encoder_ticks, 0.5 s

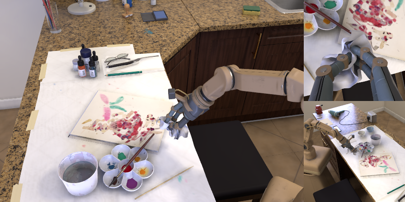R joints 4 16 93 12 46 19, 486 28 98, 55 22 -80, 59 -79 19, 0, tips 0 -7 123, 10 2 125, -10 1 124. Torso joints 382. Camera 179 556 688, 44 -63 -64, -82 -58 0
2096,2230,3107,2183,2573,2269,0,0,-7,123,10,2,125,-10,1,124,382

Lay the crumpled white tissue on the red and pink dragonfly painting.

2068,2483,2777,2168,2512,2454,0,0,19,107,10,-21,111,-10,-20,111,382
